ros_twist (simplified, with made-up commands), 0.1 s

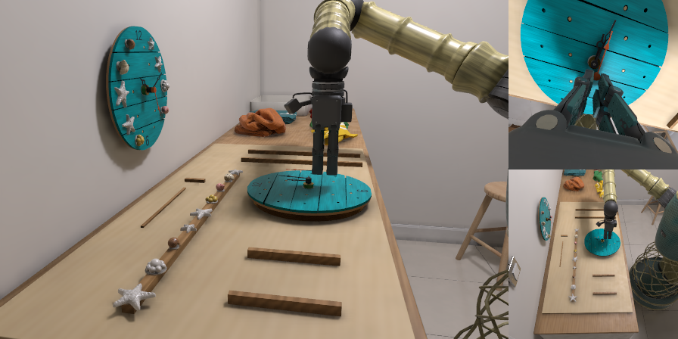R 577 -95 88, 0 0 -100, -27 -96 0, 11. Base. Camera 775 709 317, -6 -96 -28, -100 6 -1

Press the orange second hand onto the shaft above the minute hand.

twist: {linear: {x: 0.049, y: 0.006, z: -0.003}, angular: {x: 0.00, y: 0.00, z: 0.09}}
gripper: {position: 0.007}
cmd_vel: {linear: {x: 0.000, y: 0.000}, angular: {z: 0.00}}
